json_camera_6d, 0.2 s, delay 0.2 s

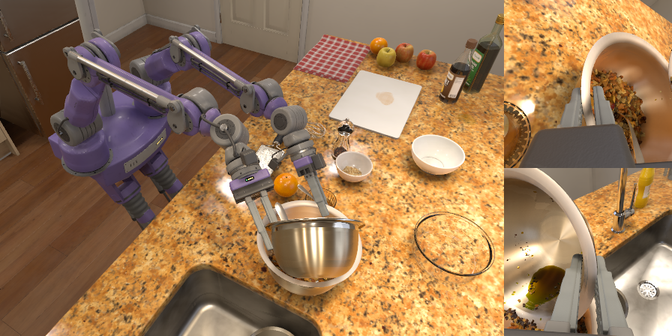R 43 141 734, 37 89 -27, -93 35 -11, 13. L 177 103 932, 36 93 -6, -38 8 -92, 12. Camera 1755, -1 -71 -71
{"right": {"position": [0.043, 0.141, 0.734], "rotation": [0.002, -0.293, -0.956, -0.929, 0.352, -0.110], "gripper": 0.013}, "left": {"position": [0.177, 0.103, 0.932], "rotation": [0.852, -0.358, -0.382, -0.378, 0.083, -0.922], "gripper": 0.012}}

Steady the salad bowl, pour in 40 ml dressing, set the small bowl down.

{"right": {"position": [0.022, 0.132, 0.740], "rotation": [-0.003, -0.029, -1.000, -0.927, 0.375, -0.008], "gripper": 0.001}, "left": {"position": [0.177, 0.103, 0.931], "rotation": [0.857, -0.360, -0.368, -0.371, 0.063, -0.926], "gripper": 0.001}}
